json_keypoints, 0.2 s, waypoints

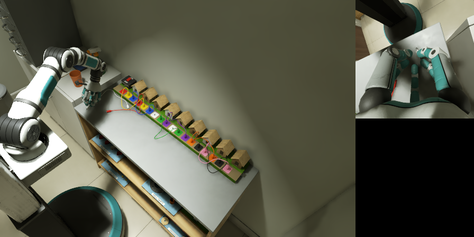R 489 304 42, -56 -13 -82, 80 17 -57, 27, tips 0 -22 147, 21 -6 147, 13 17 146, -13 18 146, -21 -7 147. Base. Camera 15 -777 1203, 51 39 -77, 66 -75 6
{"arm": {"points": [556.4, 319.4, 140.1, 470.5, 299.8, 55.3, 508.3, 308.0, 28.2], "thumb": [0.0, -21.6, 146.9], "index": [20.6, -6.4, 146.6], "middle": [12.7, 17.3, 146.4], "ring": [-12.5, 17.7, 146.0], "little": [-20.7, -6.6, 146.5]}, "base": [0.0, 0.0, 0.000]}

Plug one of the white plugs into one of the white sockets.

{"arm": {"points": [553.5, 327.9, 118.8, 467.8, 309.2, 33.5, 505.9, 317.5, 6.6], "index": [20.7, -6.3, 146.7], "middle": [12.3, 17.0, 145.9], "ring": [-12.5, 17.4, 146.2], "little": [-20.8, -6.5, 146.5]}, "base": [0.0, 0.5, 0.000]}
